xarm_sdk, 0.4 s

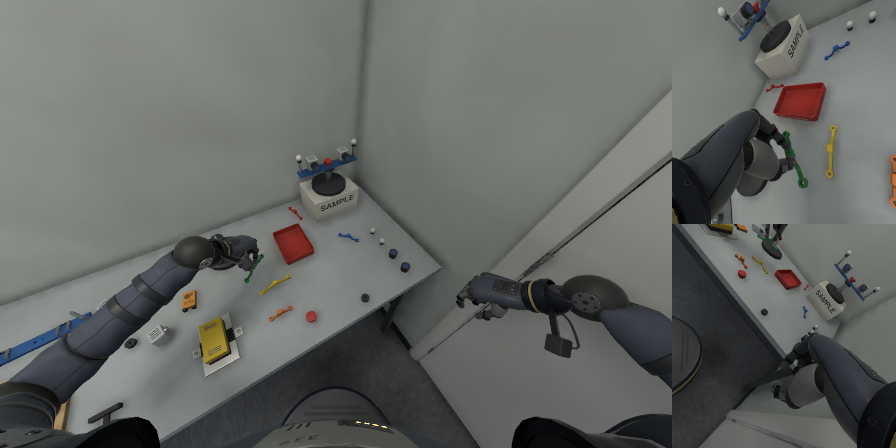R 340 -329 143, 0 0 -100, 65 76 0, 13, tips 15 27 124, 15 67 125, 6 43 74, -10 40 66, -22 39 59. L 492 250 111, 1 0 -100, -96 26 -1, 4, tips 15 -32 124, 16 -58 126, 7 -45 63, -10 -42 56, -22 -42 51. Base. Head 0 48. Camera 129 0 690, 67 0 -74, 0 -100 0
right.set_servo_cartesian([339.9, -329.2, 143.2, -179.8, 0.1, 139.7])
right.set_gripper_position(114)
right.move_thumb(14.7, 27.2, 123.9)
right.move_index(14.7, 67.0, 125.0)
right.move_middle(6.5, 43.1, 73.6)
right.move_ring(-9.8, 40.1, 65.7)
right.move_little(-21.7, 39.5, 59.0)
left.set_servo_cartesian([492.4, 249.8, 111.3, -179.5, 0.2, -105.3])
left.set_gripper_position(39)
left.move_thumb(15.2, -32.1, 124.4)
left.move_index(15.7, -58.0, 125.7)
left.move_middle(6.7, -45.0, 63.1)
left.move_ring(-9.8, -42.4, 56.0)
left.move_little(-22.0, -41.6, 50.8)
base.move(0.0, 0.0, 0.0)
head.move(0.0, 47.9)

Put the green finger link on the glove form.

right.set_servo_cartesian([340.0, -329.4, 143.0, -179.7, 0.1, 139.7])
right.set_gripper_position(116)
right.move_thumb(14.8, 27.0, 123.9)
right.move_index(14.5, 66.7, 125.0)
right.move_middle(6.3, 43.6, 73.2)
right.move_ring(-9.8, 40.2, 65.8)
right.move_little(-21.5, 39.5, 59.1)
left.set_servo_cartesian([495.5, 361.4, 112.6, -180.0, 0.2, -98.2])
left.set_gripper_position(0)
left.move_thumb(16.2, -43.5, 121.2)
left.move_index(17.8, -47.0, 122.2)
left.move_middle(6.6, -44.6, 63.1)
left.move_ring(-9.9, -42.6, 55.8)
left.move_little(-21.6, -41.4, 51.0)
